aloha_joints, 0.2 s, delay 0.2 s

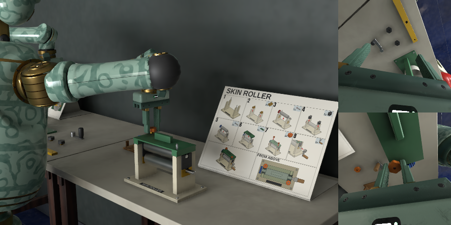R joints 113 58 -102 119 -117 105 123, 438 -260 165, -1 0 -100, -99 12 1, 28. L joints 139 66 -117 124 142 -108 134, 400 297 233, 0 -1 -100, -71 70 -1, 110. Torso joints 274. Base. Camera -495 -1299 547, 68 70 -23, 71 -70 -1
[2.429, 1.158, -2.043, 2.165, 2.482, -1.883, 2.333, 1.00, 1.980, 1.017, -1.777, 2.071, -2.043, 1.829, 2.154, 0.25, 0.274, 0.000, 0.000, 0.000]

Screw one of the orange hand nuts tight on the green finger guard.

[2.429, 1.158, -2.043, 2.164, 2.482, -1.884, 2.332, 1.00, 1.923, 1.022, -1.717, 2.071, -2.069, 1.853, 2.564, 0.35, 0.273, 0.000, 0.000, 0.000]
